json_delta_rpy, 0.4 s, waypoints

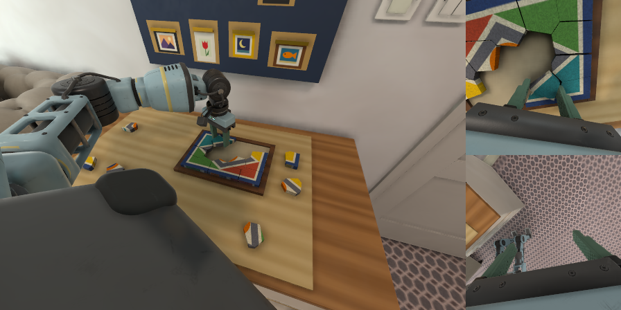R 376 -446 333, 0 0 -100, 0 -100 0, 110. L 532 431 46, 1 0 -100, 0 100 0, 50. Base. Head 43 46. Camera 196 55 477, 51 48 -71, 68 -73 0

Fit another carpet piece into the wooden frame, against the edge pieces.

{"right": {"position": {"x": 0.0, "y": 0.1, "z": 0.0}}, "left": {"position": {"x": 1.8, "y": 4.9, "z": -0.5}, "rotation": {"roll": 0.1, "pitch": -0.1, "yaw": 0.0}, "grip": 0.44}, "base": {"forward": 0.1, "left": -0.2, "turn_left": 0.0}, "head": {"pan": -0.2, "tilt": 0.0}}
